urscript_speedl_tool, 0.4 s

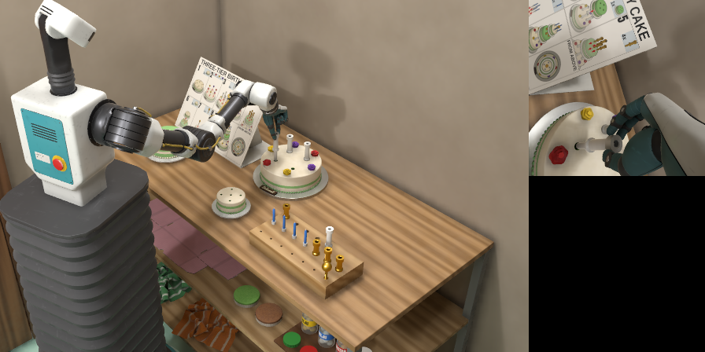R 41 1249 2073, 20 98 -7, 14 4 99, 18, tips 15 27 124, 24 60 125, 6 62 125, -10 41 60, -22 40 55. Base. Camera 1443, 0 57 82, 100 0 0

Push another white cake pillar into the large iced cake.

speedl(in_tool([0.005, -0.001, 0.017, 0.00, 0.00, 0.00]), a=5)
rq_move(247)
set_thumb([0.000, 0.000, 0.000])
set_index([0.000, 0.000, 0.000])
set_middle([0.000, 0.000, 0.000])
set_ring([0.000, 0.000, 0.000])
set_little([0.000, 0.000, 0.000])
set_base([0.000, 0.000, 0.000])
